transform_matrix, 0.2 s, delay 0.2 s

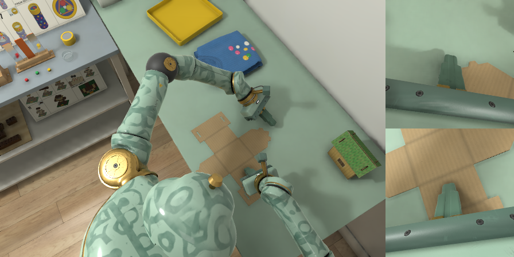R 448 108 17, 13 61 -79, 98 -20 0, 0. L 634 196 30, 28 -75 -60, -94 -35 -1, 0. Base. Camera 136 -85 1058, 22 38 -90, 81 -59 -5
right matrix: 0.152 0.980 0.125 0.448 0.770 -0.197 0.607 0.108 0.619 0.004 -0.785 0.017; gripper: 0.000
left matrix: 0.204 -0.937 0.283 0.634 -0.568 -0.348 -0.745 0.196 0.797 -0.009 -0.604 0.030; gripper: 0.000
base: 0.000 0.000 0.000

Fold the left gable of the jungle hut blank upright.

right matrix: 0.154 0.980 0.122 0.472 0.775 -0.197 0.600 0.108 0.612 0.002 -0.790 0.013
left matrix: 0.204 -0.937 0.283 0.637 -0.569 -0.349 -0.745 0.198 0.797 -0.009 -0.604 0.027
